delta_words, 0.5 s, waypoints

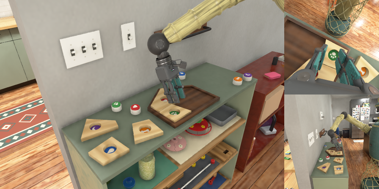R 117 488 771, 30 92 -24, -64 0 -77, 36. Base. Camera 582, -3 52 85, 100 5 0

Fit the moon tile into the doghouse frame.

R left 102 up 5 near 36 tipnear 1 cw 39 B500500500
